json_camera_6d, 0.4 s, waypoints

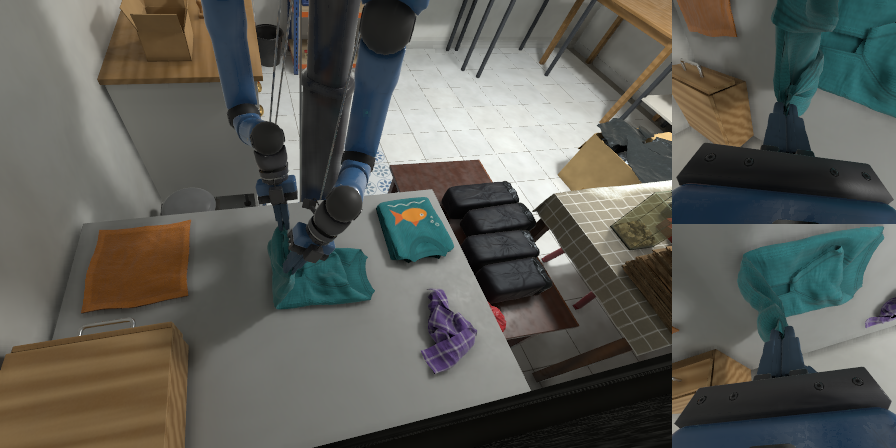R -135 0 868, 10 88 47, 99 -13 5, 5. L -110 102 800, -57 65 51, 80 31 51, 5. Base. Camera 900, 10 -58 -81
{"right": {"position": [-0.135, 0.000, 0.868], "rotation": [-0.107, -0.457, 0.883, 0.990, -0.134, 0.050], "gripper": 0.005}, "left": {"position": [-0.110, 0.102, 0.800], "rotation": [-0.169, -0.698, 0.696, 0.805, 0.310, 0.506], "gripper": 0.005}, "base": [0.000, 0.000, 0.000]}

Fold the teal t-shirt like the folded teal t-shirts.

{"right": {"position": [-0.153, -0.003, 0.868], "rotation": [-0.075, -0.460, 0.885, 0.995, -0.098, 0.033], "gripper": 0.007}, "left": {"position": [-0.131, 0.101, 0.798], "rotation": [-0.129, -0.704, 0.698, 0.803, 0.338, 0.490], "gripper": 0.000}, "base": [-0.001, 0.002, 0.033]}
